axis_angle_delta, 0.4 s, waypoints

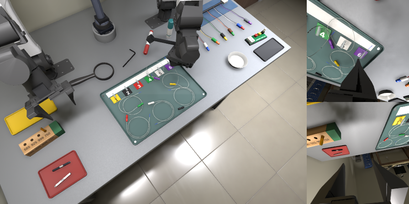R 310 -308 138, 63 7 -77, -7 100 3, 75. L 321 133 36, 12 4 -99, -36 93 0, 0. Camera 638 -242 700, -30 29 -91, 59 80 6

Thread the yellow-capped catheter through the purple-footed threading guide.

right position: 0.0 0.0 0.0
left rotation: -0.26 0.36 -0.89 0.1; gripper: 2.2
